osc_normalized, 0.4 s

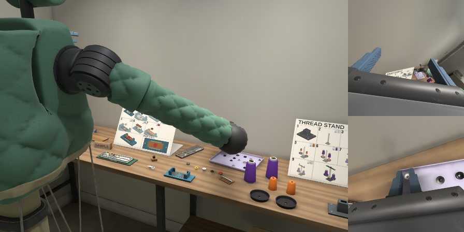R 957 -461 37, 59 -9 -80, -16 -99 0, 15. L 759 457 679, 71 -69 -13, -63 -71 33, 110. Base. Camera -615 -808 711, 87 39 -29, 41 -91 -1

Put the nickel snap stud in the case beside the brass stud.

[0.000, 0.001, -0.079, 0.000, 0.000, 0.000, 0.72, 0.002, 0.000, -0.002, 0.000, 0.000, 0.000, -1.00, 0.000, 0.000, 0.000]
